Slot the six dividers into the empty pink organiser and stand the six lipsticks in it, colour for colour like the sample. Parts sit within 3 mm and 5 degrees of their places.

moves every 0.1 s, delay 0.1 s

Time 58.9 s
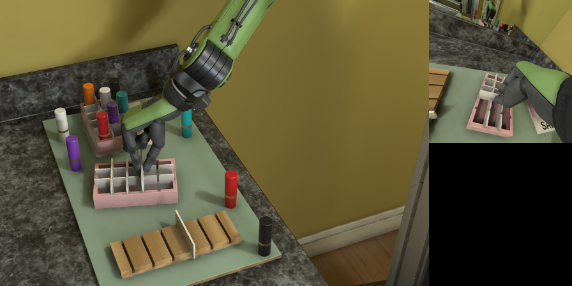C538 R468688477492598480400493505000t515538624i517552626m506544566r490541559e537606536

R501501500498500500500
R500501500498500500500
R499501500
R499501500499500500500
R499502500498500500500
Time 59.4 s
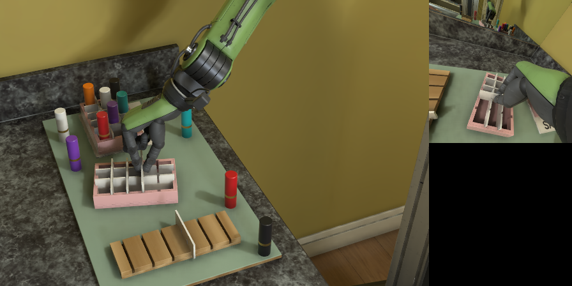C538 R468689477492597477400493505000t515538624i517552626m506544566r490541559e537606536

R500505501
R501507502499500499500
R500509501
R500509500
R500505500
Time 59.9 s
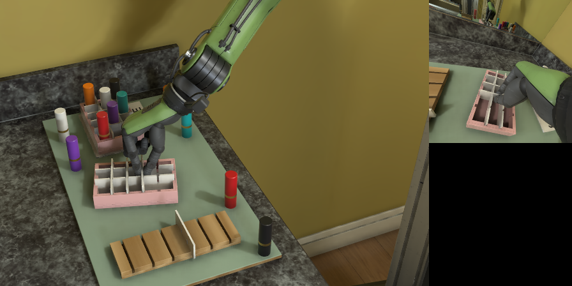C538 R468692478493597475400494506000t516538624i517552626m506544566r490541559e539607535

hold
hold
Rt501504499i500498499
Rt499500500i500501500
Rt500498500i500502500
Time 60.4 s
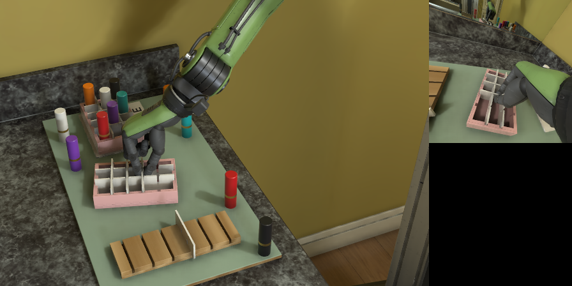C538 R468693478493597475400494506000t516538624i517552626m506544566r490541559e539608534

Rt500498500i500504501
Rt500497500i499505501
Rt500492500i498513500m500500502r500500502
Rt500494500i497517500m500499505r500499504
Rt500498500i499510499m500500506r500499505
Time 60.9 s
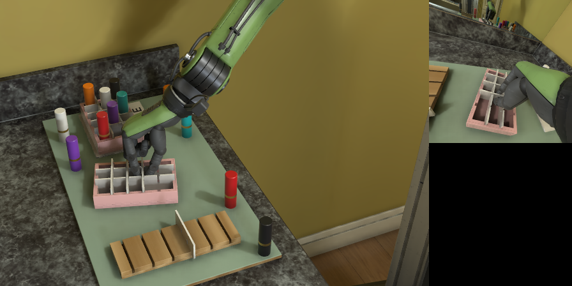C538 R468693478493597475400494506004t515532625i516558627m506544567r490541560e539608534

Ri500502499m500499505r500499504
Rm500500502r500500503
Rm500500502r500500502
Ri499500500
R500498500i499500500
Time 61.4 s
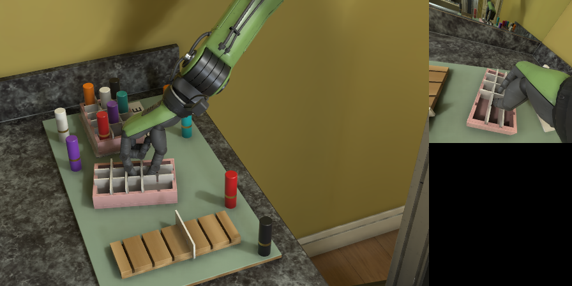C538 R468693478493597475400494506007t515531625i516563625m506544573r490540565e539608534

R500495500
R501492500
R500489500
R503487494501497501500
R509486484503494501500
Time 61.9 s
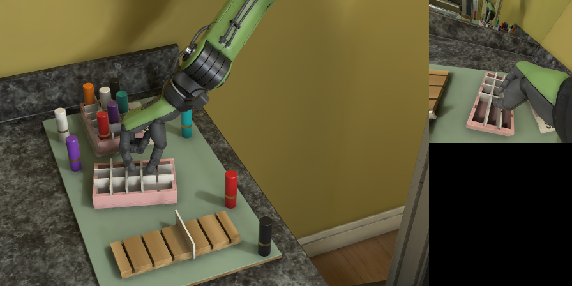C538 R468689478492597475400493505007t515531625i515563625m506544574r490540566e538606536

R515488472503491502500
R521493461502490501500
R525498455501490501500
R527500454500490500500
R526500457501490500500
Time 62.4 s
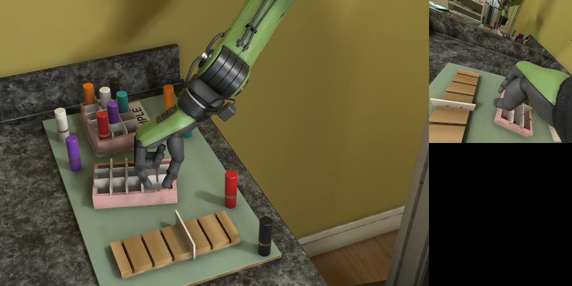C538 R478685459495597478401492488007t515531625i515563625m506544574r490540566e541611533

R524501462501491500500
R520504470501493499500
R515507480502494499500
R509506489502496500500
R504503496501498500500
